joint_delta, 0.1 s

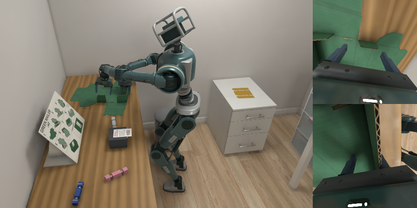R joints 49 40 -63 97 66 -84 -47, 452 -160 15, 0 18 -98, -99 -11 -2, 55. L joints 92 -1 -111 54 95 -69 -27, 584 -14 101, 18 1 -98, 98 12 18, 100. Torso joints 384. Base. Camera -89 1559 1119, 13 -81 -56, -99 -16 -1

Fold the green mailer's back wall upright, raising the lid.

R496488494470506504485501 L452463472406492547455500 B500500500
